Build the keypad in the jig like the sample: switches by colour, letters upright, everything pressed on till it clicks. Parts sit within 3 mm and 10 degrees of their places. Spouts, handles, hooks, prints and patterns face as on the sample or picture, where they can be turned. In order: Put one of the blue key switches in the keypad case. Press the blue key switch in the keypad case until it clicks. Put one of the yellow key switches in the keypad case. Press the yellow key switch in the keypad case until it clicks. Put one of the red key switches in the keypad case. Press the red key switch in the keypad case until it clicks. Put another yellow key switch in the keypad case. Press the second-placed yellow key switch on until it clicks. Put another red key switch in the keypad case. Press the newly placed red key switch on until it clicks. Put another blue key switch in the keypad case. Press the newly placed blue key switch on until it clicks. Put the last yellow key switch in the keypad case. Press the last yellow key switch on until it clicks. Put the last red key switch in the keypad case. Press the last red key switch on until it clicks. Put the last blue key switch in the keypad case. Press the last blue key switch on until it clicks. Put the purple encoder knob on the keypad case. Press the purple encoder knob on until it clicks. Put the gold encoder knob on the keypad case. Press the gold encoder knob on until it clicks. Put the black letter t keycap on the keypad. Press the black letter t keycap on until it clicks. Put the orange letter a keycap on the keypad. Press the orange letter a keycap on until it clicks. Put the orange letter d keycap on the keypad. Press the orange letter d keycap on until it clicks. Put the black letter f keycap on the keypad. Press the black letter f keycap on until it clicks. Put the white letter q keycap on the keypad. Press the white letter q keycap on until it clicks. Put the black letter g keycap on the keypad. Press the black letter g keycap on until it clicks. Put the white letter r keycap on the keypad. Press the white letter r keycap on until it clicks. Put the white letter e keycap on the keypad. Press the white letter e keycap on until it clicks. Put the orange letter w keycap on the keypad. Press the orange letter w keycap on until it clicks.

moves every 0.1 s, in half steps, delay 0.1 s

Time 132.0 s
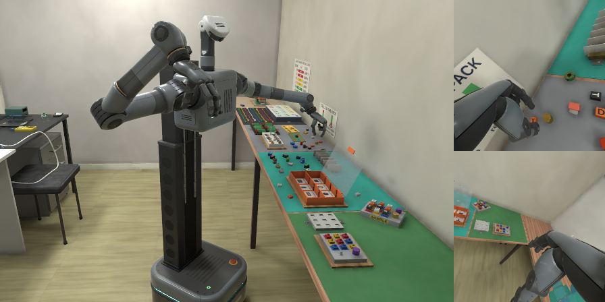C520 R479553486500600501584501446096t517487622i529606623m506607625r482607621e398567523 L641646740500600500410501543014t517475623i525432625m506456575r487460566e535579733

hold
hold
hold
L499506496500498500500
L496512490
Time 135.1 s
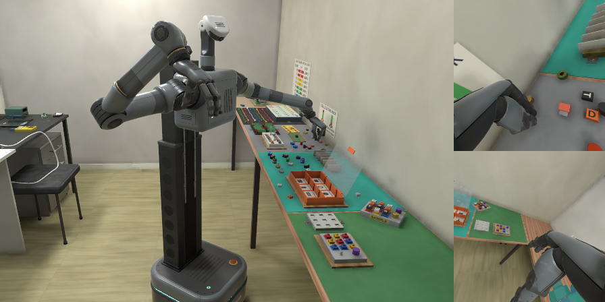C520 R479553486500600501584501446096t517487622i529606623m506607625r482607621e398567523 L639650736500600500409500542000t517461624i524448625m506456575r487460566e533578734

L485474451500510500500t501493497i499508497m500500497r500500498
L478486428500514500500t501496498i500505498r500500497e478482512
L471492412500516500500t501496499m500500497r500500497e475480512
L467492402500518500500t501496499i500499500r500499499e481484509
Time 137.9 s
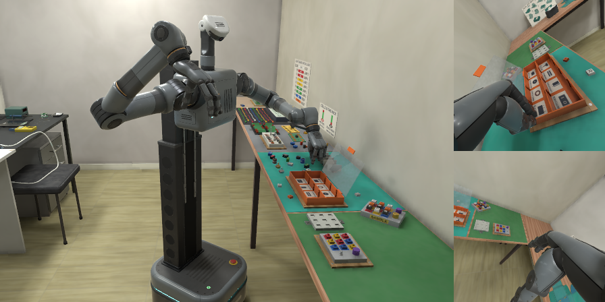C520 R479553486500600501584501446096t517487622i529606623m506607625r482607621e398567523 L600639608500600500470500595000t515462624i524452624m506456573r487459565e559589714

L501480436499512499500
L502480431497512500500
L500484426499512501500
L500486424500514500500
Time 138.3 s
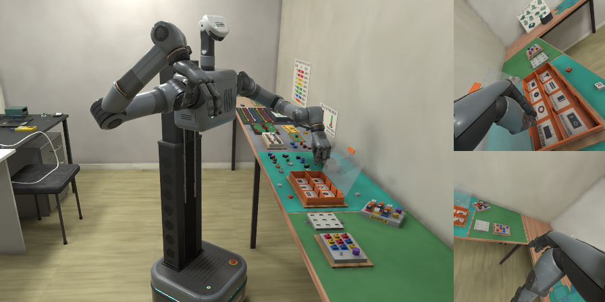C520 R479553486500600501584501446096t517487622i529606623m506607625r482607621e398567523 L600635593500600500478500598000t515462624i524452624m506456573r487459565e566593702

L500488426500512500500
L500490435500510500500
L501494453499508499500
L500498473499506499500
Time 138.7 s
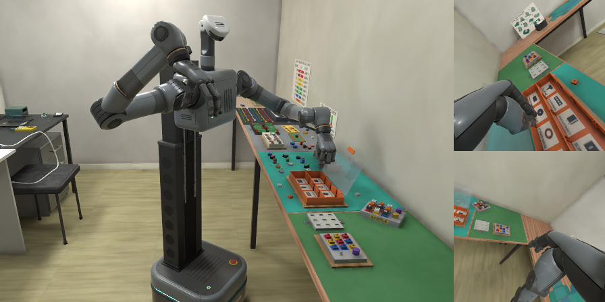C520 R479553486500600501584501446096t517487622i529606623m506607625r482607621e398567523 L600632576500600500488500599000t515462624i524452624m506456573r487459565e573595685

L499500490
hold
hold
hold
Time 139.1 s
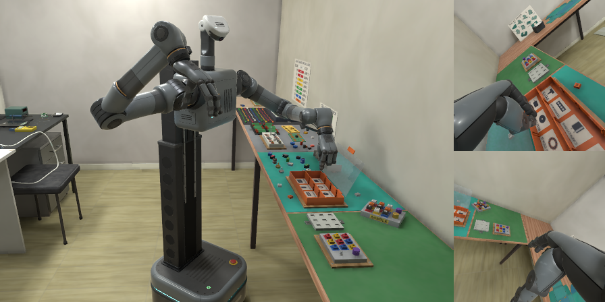C520 R479553486500600501584501446096t517487622i529606623m506607625r482607621e398567523 L600632574500600500490500600000t515462624i524452624m506456573r487459565e573595684

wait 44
Li500498500
hold
hold
hold
hold
hold
Li500498500
hold
hold
hold
hold
hold
Lt500498499
hold
Lr500500499
Lt501496499m500500499
Li500499500
Lm500500498r500500499
Lr500500499
Li500498500
Lt501497499
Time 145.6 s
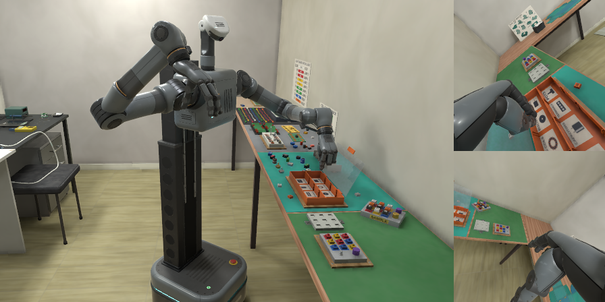C520 R479553486500600501584501446096t517487622i529606623m506607625r482607621e398567523 L600632574500600500490500599000t515462623i524452624m506456571r487459563e573595684

hold
hold
hold
Lt501496499
hold
Lr500500499
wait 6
Li500498500
Lt500497499i500498500
Li500498500
Li500498500
Lt501497499i500498500
Li500498500m500500499
Li500498500
L498498507499496501500t501500500i501495501m500501500r500500501
L499498517499492501500t500507500i501487502m500500502r500500502
L497502538501482501500t501514500i502480502m500500504r500500504
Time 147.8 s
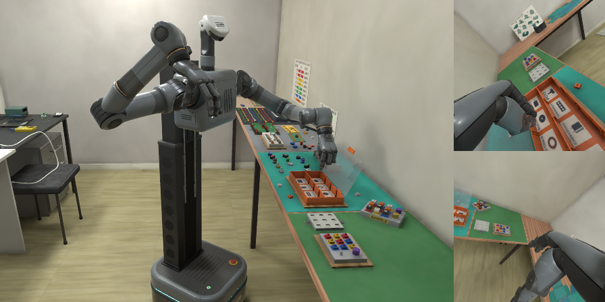C520 R479553486500600501584501446096t517487622i529606623m506607625r482607621e398567523 L600632575500600499488501599000t515463623i524451624m506457571r487459563e573595684

L495504559503472503500t501514500i502480502
L493506575500466503500i502485500
L492510580498462504500t500504500i500495498m500500501
L492516580500462506500t500501500
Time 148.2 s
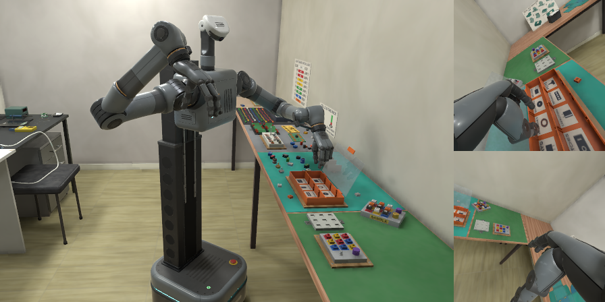C520 R479553486500600501584501446096t517487622i529606623m506607625r482607621e398567523 L599633588498600499467500594017t516476623i526430627m506456574r487459567e568596696

L494518573501464504500
L500516568500466503500t501499500
L509512563500470503500
L516508562500470503500i500501500
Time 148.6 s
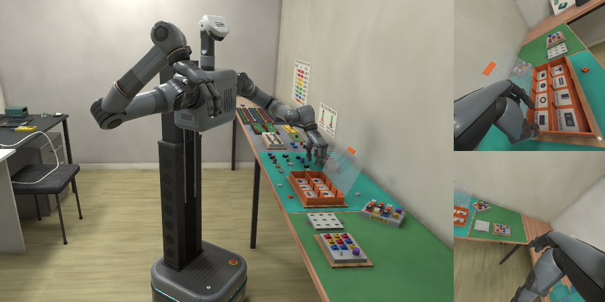C520 R479553486500600501584501446096t517487622i529606623m506607625r482607621e398567523 L598637604495600497442499582016t516477623i526431625m506456575r487459567e558595710

L520504557500470503500t500499500
L522500556500472503500
L523500555500474503500
L524502556500472503500
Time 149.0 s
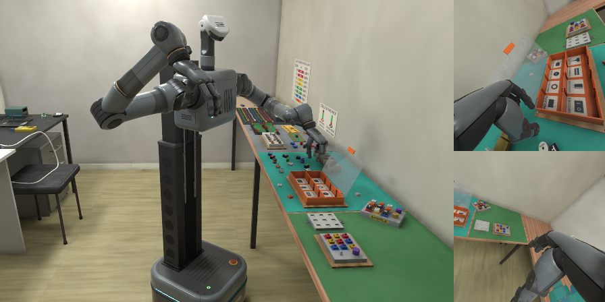C520 R479553486500600501584501446096t517487622i529606623m506607625r482607621e398567523 L603637618493600495424498565015t517476623i525432625m506456575r487459567e550592720

L526502563500468503500
L528502572499464501500
L533502581499458501500
L536504589497454503500
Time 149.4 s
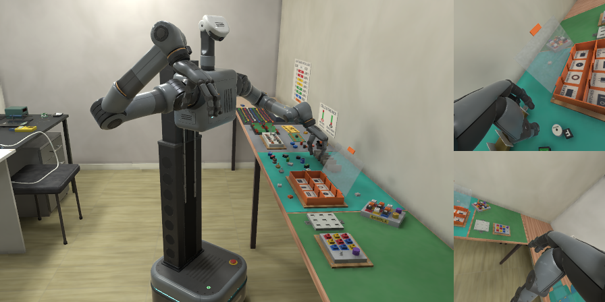C520 R479553486500600501584501446096t517487622i529606623m506607625r482607621e398567523 L609638631493599492411498546015t517476623i525432625m506456575r487459567e544591724

L540504594497452503500
L540504597497452503500e464502517
L540506597497450503500e465506513
L538508595497450500500e470510506
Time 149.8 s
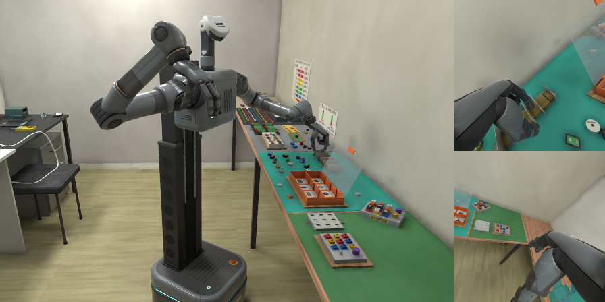C520 R479553486500600501584501446096t517487622i529606623m506607625r482607621e398567523 L618639652494599487401496511015t517476623i525432625m506456575r487459567e535591729

L538508595497452500500
L538508595496452501500
L538508595496452501500
L537510594497452500500
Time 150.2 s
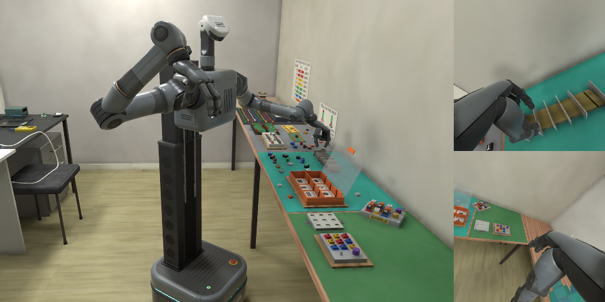C520 R479553486500600501584501446096t517487622i529606623m506607625r482607621e398567523 L626640672499598482403494475015t517476623i525432625m506456575r487459567e529594729

L537510594496450498500e497512494
L537510594496450498500
L538510595497452497500
L538512592497452497500
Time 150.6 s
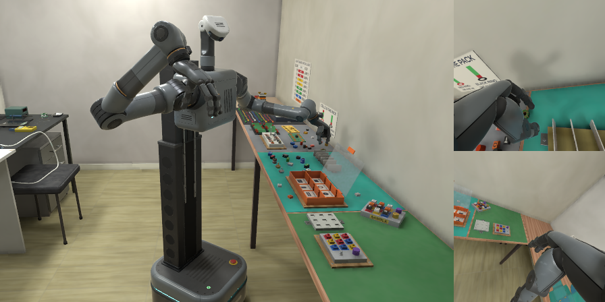C520 R479553486500600501584501446096t517487622i529606623m506607625r482607621e398567523 L635642693507598479420493441015t517476623i525432625m506456575r487459567e528597728

L537514591497452497500e522512485
L534512588497454497500e525506486
L533512584497456497500e528506483
L531512575499460496500e530506483
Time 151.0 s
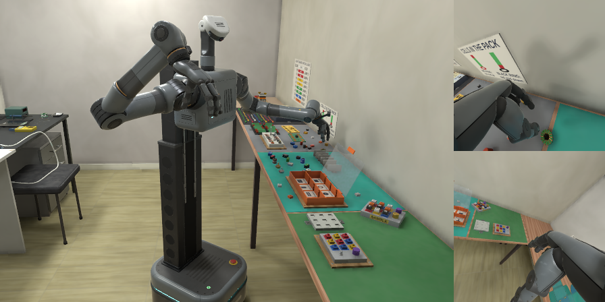C520 R479553486500600501584501446096t517487622i529606623m506607625r482607621e398567523 L644645713516597480445492417015t517475623i525432625m506456575r487459567e532600725

L528512569499464496500
L523512555500470497500
L517514539500478497500
L509514522500488500500
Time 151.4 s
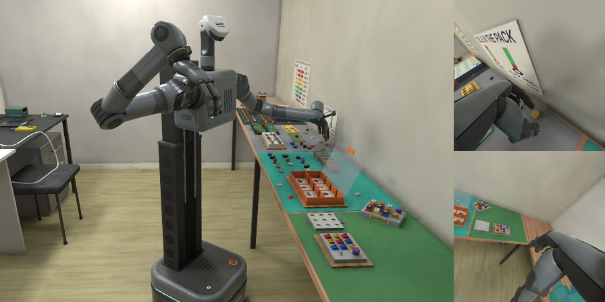C520 R479553486500600501584501446096t517487622i529606623m506607625r482607621e398567523 L650648727522596484468492406015t517475623i525432625m506456575r487459567e538601721

L504512510500494500500
hold
L500504500
hold
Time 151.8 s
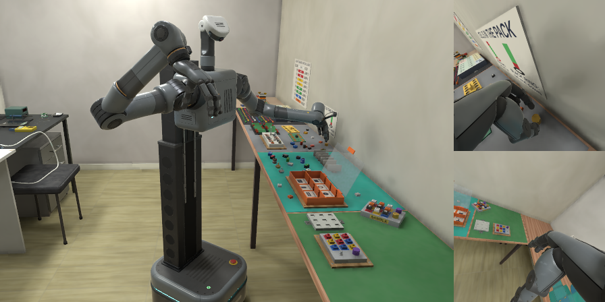C520 R479553486500600501584501446096t517487622i529606623m506607625r482607621e398567523 L651650729523596485472492404015t517475623i525432625m506456575r487459567e540602719

hold
L500506500
L500516503
L501526504
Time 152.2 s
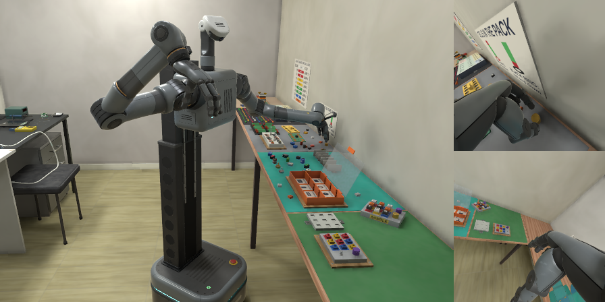C520 R479553486500600501584501446096t517487622i529606623m506607625r482607621e398567523 L651652729523596485472492404015t517475623i525432625m506456575r487459567e540602719

L501530504
L499526501
L500518500
L500508500
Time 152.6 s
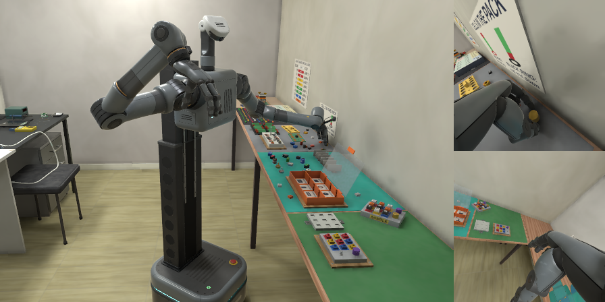C520 R479553486500600501584501446096t517487622i529606623m506607625r482607621e398567523 L651657730523596485472492404015t517475623i525432625m506456575r487459567e541604717

hold
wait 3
L500502500t500497500i499504500
L500500500501500501500
Lt500497500
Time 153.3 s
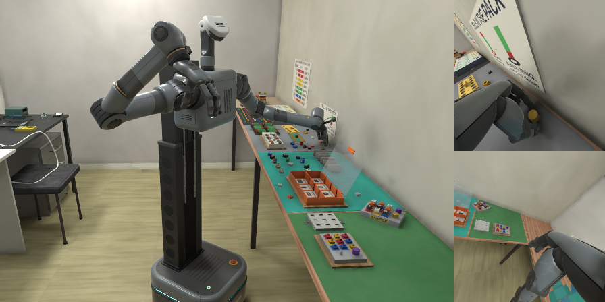C520 R478553486500600501584501446096t517487622i529606623m506607625r482607621e398567523 L651657730523596485472492404014t517475623i525432625m506456575r487459567e541604717

Lt500497500i499505500
Lt500497500
Lt500497500i499505500
Lt500501500i500502499
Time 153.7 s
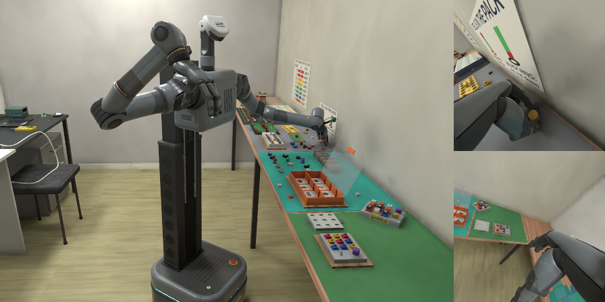C520 R479553486500600501584501446096t517487622i529606623m506607625r482607621e398567523 L651657730523596486472493404008t517471623i525437625m506456575r487459567e541604717

Lt501497499i500505498m500500499r500500499
Lt501494499i500506498m500500497r500500497
Lt501495499i500503499
L500492500500502500500t501497500i500502500m500500497r500500497
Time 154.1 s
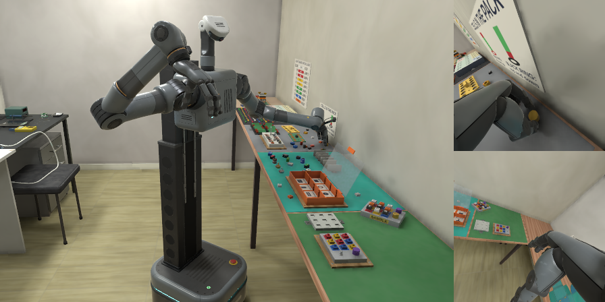C520 R479553486500600501584501446096t517487622i529606623m506607625r482607621e398567523 L651657730523596486472492404007t517471623i525440624m506456574r487459566e541604717

L496482498m500500497r500500497
L485470492500504500500
L475464485500508500500t500496499i499504499m500500498e469488526
L461460476499514499500e459486532
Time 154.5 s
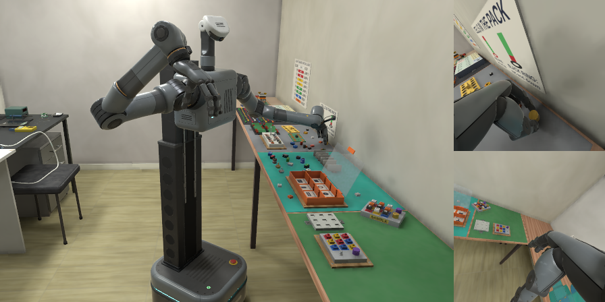C520 R479553486500600501584501446096t517487622i529606623m506607625r482607621e398567523 L649654729523596485470492405007t517471624i525439625m506456570r487459562e539603719

L452462465499518499500
L450468451499524501500
L453474437499530501500
L458482422500538500500t501495499i499505499e458492517
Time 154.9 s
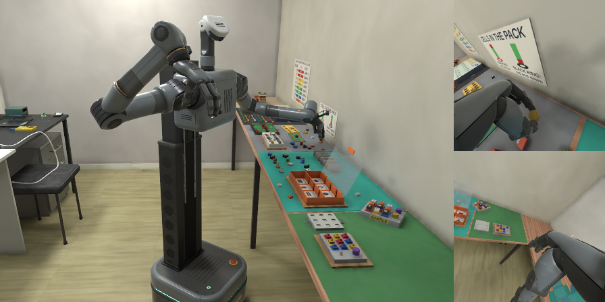C520 R478553486500600501584501446096t517487622i529606623m506607625r482607621e398567523 L640646721521596482457492410006t516471623i525439625m506456569r487459561e528601725

L461490411500542500500i500506498m500500499r500499499e465488515
L463490406499544501500t502494499r500499498e474490513
L463490404499544501500t502493499i500507498m500499498e480490510
L463492404500544503500m500499498r500500498e485488511
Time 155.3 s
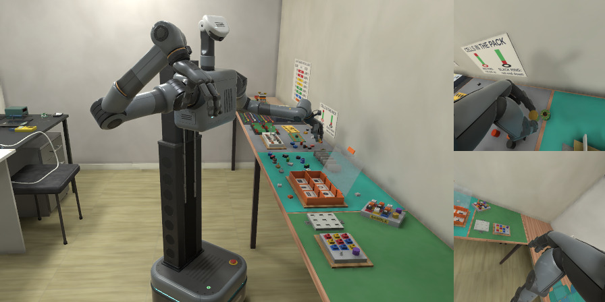C520 R479553486500600501584501446096t517487622i529606623m506607625r482607621e398567523 L630643703515596476432492427006t516471623i525440625m506456568r487458560e520599728

L463490404499544501500e491488508
L463490404499544501500t501493498m500500498e497488508
L463490404500546500500e502486509
L462492405500546500500
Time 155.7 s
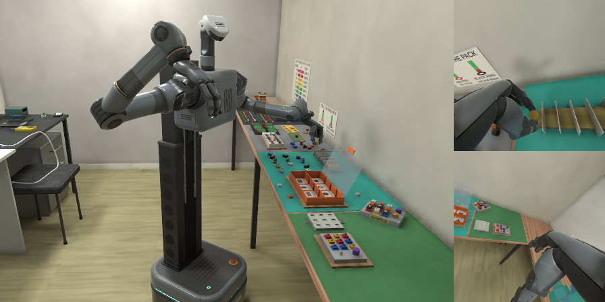C520 R479553486500600501584501446096t517487622i529606623m506607625r482607621e398567523 L622640681506596473412492453006t516470624i525440625m506455566r487458559e518597730

L463490404499544501500
L465490402499544501500
L463490404499544501500
L462490402499544501500e538486497
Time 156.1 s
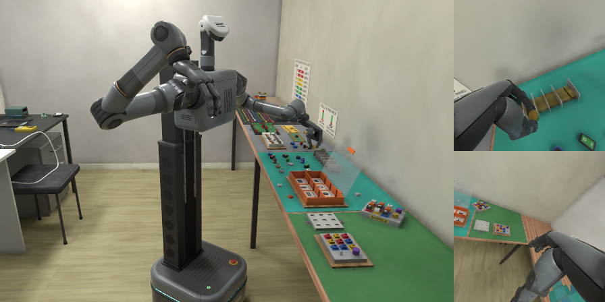C520 R479553486500600501584501446096t517487622i529606623m506607625r482607621e398567523 L613638660496596473401492485006t516470623i525440625m506455565r487458559e522595731

L463490404499544501500e547484495
L465490402499544501500
L466490401499544501500
L476490400499546499500
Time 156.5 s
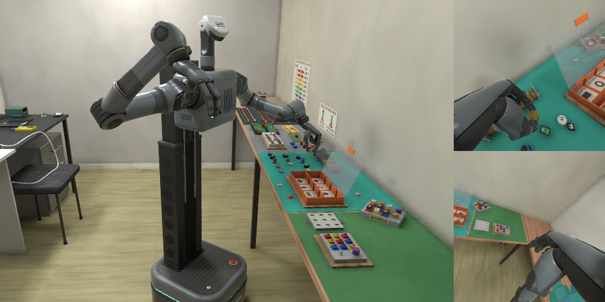C520 R479553486500600501584501446096t517487622i529606623m506607625r482607621e398567523 L604636639487596476402491519006t516470623i525440625m506455565r487458559e532592729

L483494399497548500500
L490496395499548501500
L495496394499550501500
L496496392499550501500
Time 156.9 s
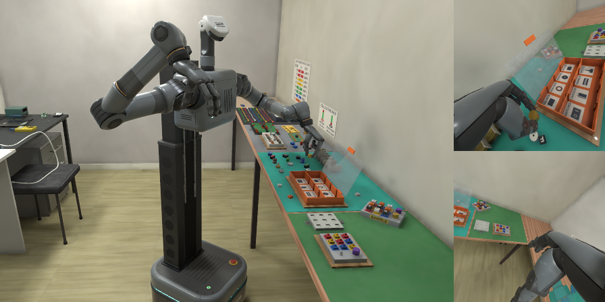C520 R479553486500600501584501446096t517487622i529606623m506607625r482607621e398567523 L599635617480596482415492552006t516470623i525440625m506455565r487458559e548593721

L496498392499550501500
L496496392499550499500
L496496392499550499500
L496498395499548501500
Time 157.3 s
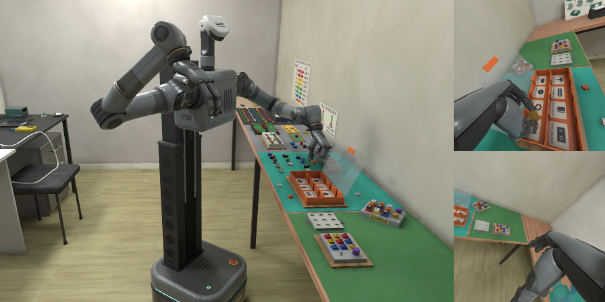C520 R479553486500600500584501446096t517487622i529606623m506607625r482607621e398567523 L597634594474596491441491580006t516470623i525440625m506455565r487458559e563596703

L494498405499544501500
L496498428497534500500
L496498455499520499500
L498498480500508500500
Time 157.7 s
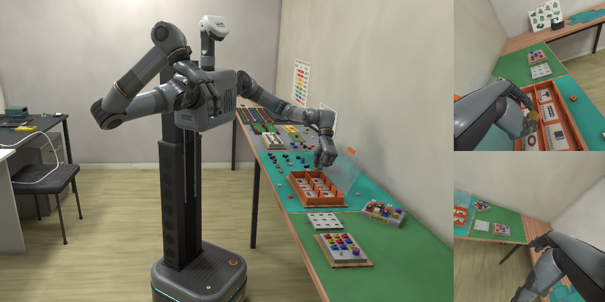C520 R479553486500600501584501446096t517487622i529606623m506607625r482607621e398567523 L596634574472596500470492595006t516470623i525440625m506455565r487458559e573597683

Lt503494499i500506498
Lt503496500i500504499m500500501
Lm500500502r500500501
Lt501495499m500500503r500500502 B501500499
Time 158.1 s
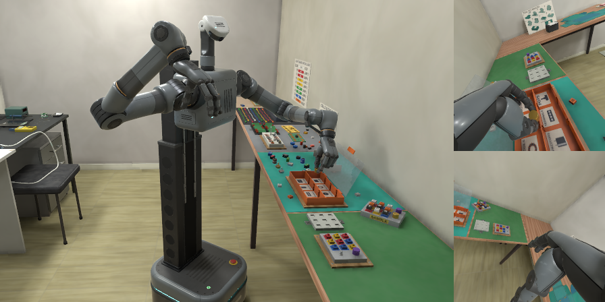C520 R479553486500600501584501446096t517487622i529606623m506607625r482607621e398567523 L596634572472596501474492596007t517471624i525440625m506456565r487458559e574597679

B505500492
B514500479
B524499466
R502504493 L502504493 B532499459
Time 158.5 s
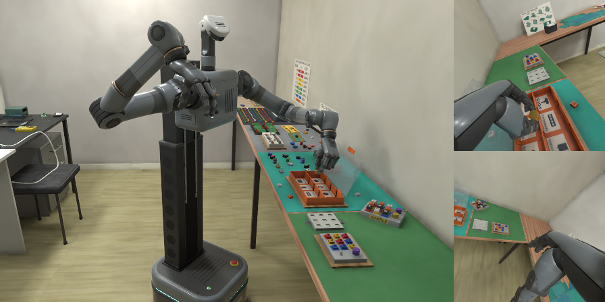C520 R474553485500600500582500443096t517487622i529606623m506607625r482607621e396567524 L595633566472596501477492597007t517470624i525439625m506456568r487458560e578597674

L503504492 B539499453
L502502496500502500500 B544499444
B548498435
B548498432
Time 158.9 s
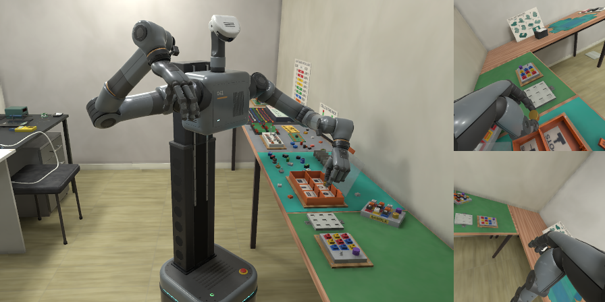C520 R463553474500600501571501430096t517487622i529606623m506607625r482607621e392568527 L596634534473596506494492600007t517470624i525439625m506455568r487458560e597597644

R494502497 B546498434
B542499439
R497498503 B537499446
B530500456
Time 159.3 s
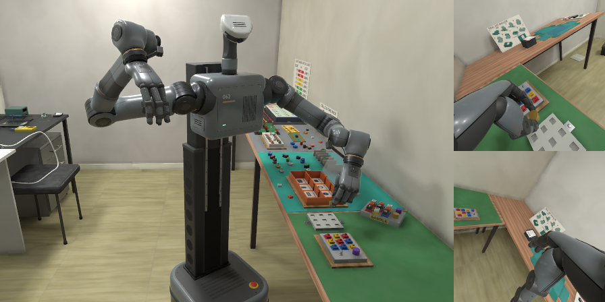C520 R447554465500600501555501417096t517487622i529606623m506607625r482607621e389568531 L589634496475596512515492598007t517470624i525439625m506455568r487458560e613597604

R501498504 B521500468
L501498504 B511501483
hold
R501496507 L501496507
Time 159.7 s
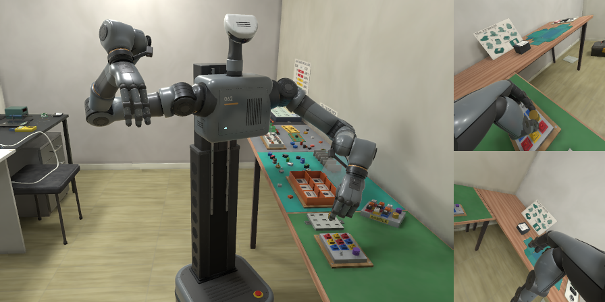C520 R439554461500600501547501412096t517487622i529606623m506607625r482607621e387568534 L583634478476596515525492596007t517470624i525439625m506455568r487458560e617597583

hold
L500500500500498500500
hold
hold
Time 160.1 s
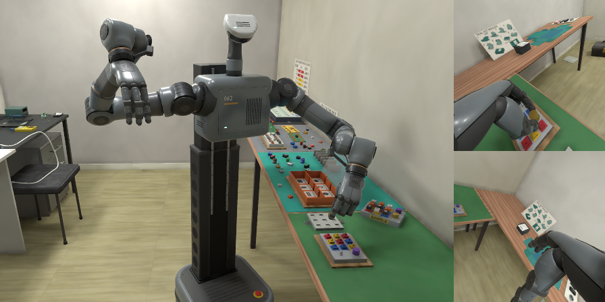C520 R439553462500600501547500412096t517487622i529606623m506607625r482607621e387567533 L583634479476596514524492597007t517470624i525439625m506455568r487458560e617597584

hold
L500498503
hold
hold
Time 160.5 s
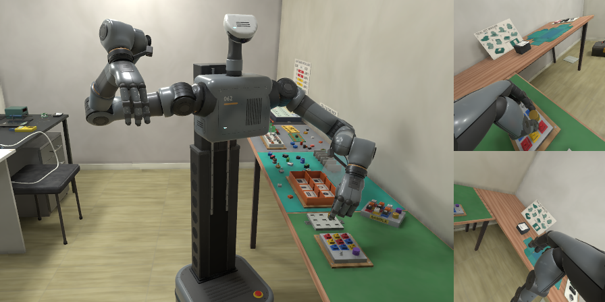C520 R439553462500600501547501411096t517487622i529606623m506607625r482607621e387567534 L583634479476596514524492597007t517470624i525439625m506455568r487458560e617597583

L500502492500504500500 B500500500
L501504480500510500500
L505512461500520500500
L507520442500528500500
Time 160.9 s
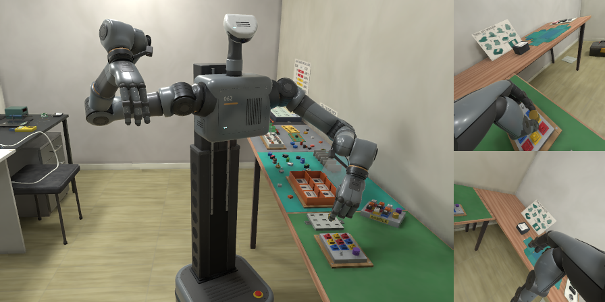C520 R439553462500600501546501411096t517487622i529606623m506607625r482607621e387567534 L583634477477596515528492596007t517470624i525439625m506455568r487458560e617596581

L506526429500534500500
L506528429500536500500
L503530441500532500500t500495499
L503528456499524499500t500494498i500506498
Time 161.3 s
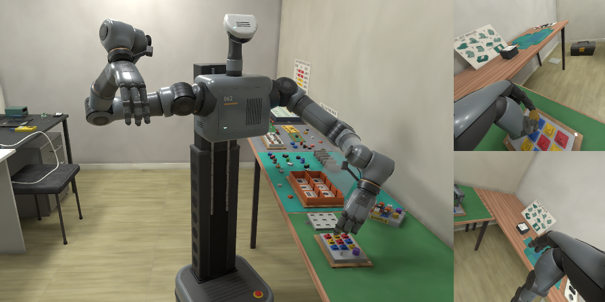C520 R439553462500600501546501411096t517487622i529606623m506607625r482607621e387567534 L584639463481596521550492586007t517470624i525439625m506455568r487458560e609593562

L503524473499514499500m500500499r500500499
L503522486499506499500t501492498i499508498
L503516494m500500498r500500498
L501510499t502493499i500506498
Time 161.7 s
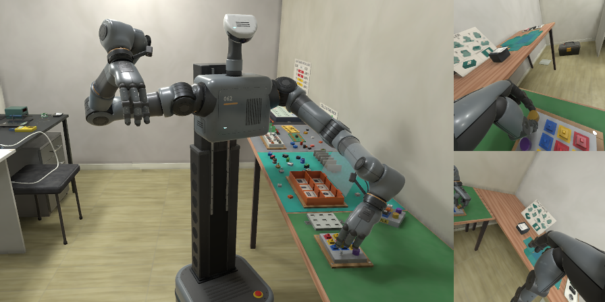C520 R438553462500600501546501411096t517487622i529606623m506607625r482607621e387567534 L585645456484596523561492579006t516470623i525440625m506455567r487458560e601590551

Lt502496499i500505498r500499500
Lm500500501r500500501
Lm500501502r500500502
Lt501495499
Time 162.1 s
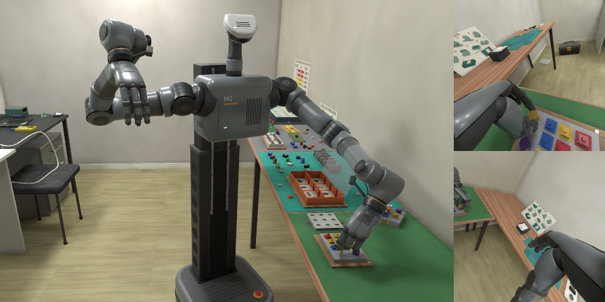C520 R439553462500600501547501411096t517487622i529606623m506607625r482607621e387567534 L585646456484596522561492579006t516471623i525440625m506455566r487458559e601590551

hold
hold
L501500501500502500500
hold
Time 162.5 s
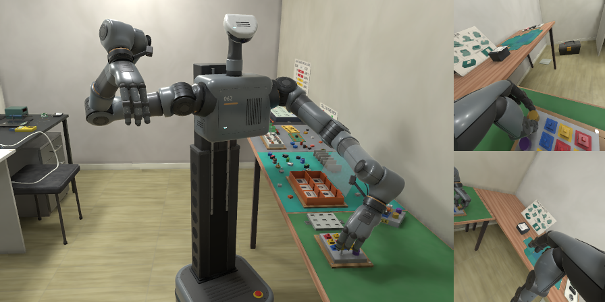C520 R439553462500600501547501411096t517487622i529606623m506607625r482607621e387567534 L585646456484596522561492579006t516471623i525440625m506456568r487458561e601590551

L502500496503500497500
L503504494506500495500
L502510496506500495500
L503514497504500496500
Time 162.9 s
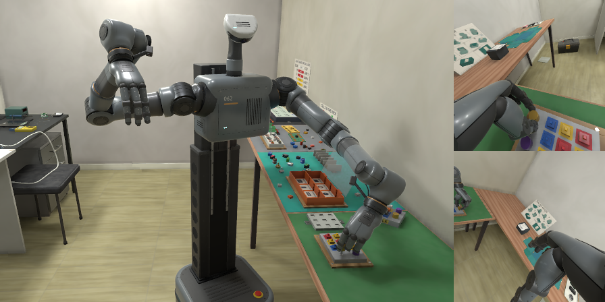C520 R439553462500600501547501411096t517487622i529606623m506607625r482607621e387567534 L586647455486596525561488578006t516471623i525440625m506456568r487458561e599589549

L501516499
L501516501
L501512501
L500508500
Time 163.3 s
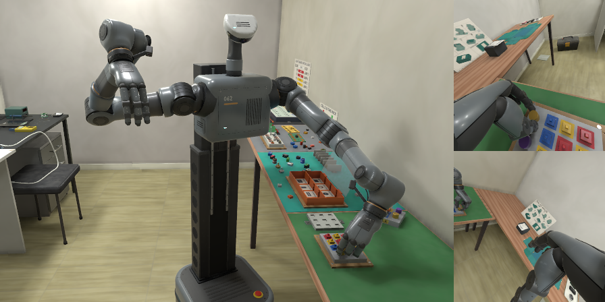C520 R439553462500600501547501411096t517487622i529606623m506607625r482607621e387567534 L586650455488596527561486578006t516471623i525440625m506456568r487458561e597589547

L500504500
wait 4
Lt501497500i500502500
L500500500t500501500i500501500
Li500499500
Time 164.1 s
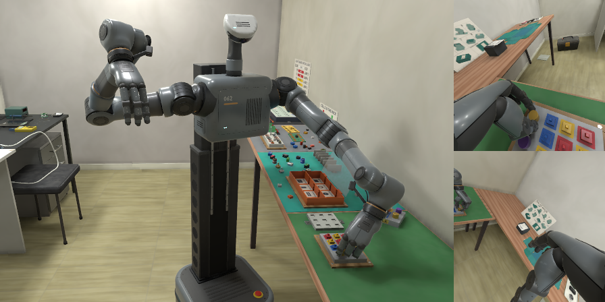C520 R439553462500600501547501411096t517487622i529606623m506607625r482607621e387567534 L586651455488596526561486578006t516471624i525440625m506456568r487458561e597589547

L500500500t500502500i500498500
Lt500502500i500497500
Lt500503500i500497500
L500500500501500499500i500495500m500500503r500501502
